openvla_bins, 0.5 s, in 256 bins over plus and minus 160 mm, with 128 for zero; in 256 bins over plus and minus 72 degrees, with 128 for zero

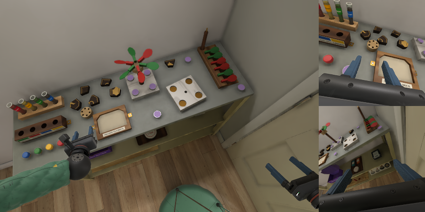R 462 219 649, -30 -52 80, 95 -13 28, 110. L -340 116 774, -27 -45 85, 93 -34 11, 55. Base. Camera 1696, -5 -41 -91

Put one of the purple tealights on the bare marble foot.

128 128 128 128 128 128 255 90 169 150 126 126 120 128 128 128 128
